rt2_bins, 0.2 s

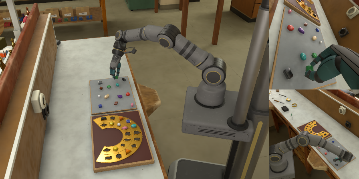R 561 -72 34, 0 0 -100, 28 96 0, 7, tips 13 25 104, 13 52 105, 6 37 55. Base. Camera 155 1106 808, 20 -79 -57, -97 -23 -3

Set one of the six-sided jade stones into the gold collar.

0 123 151 136 128 128 132 255 128 128 128 128 128 128 128 128 128 128 128 128
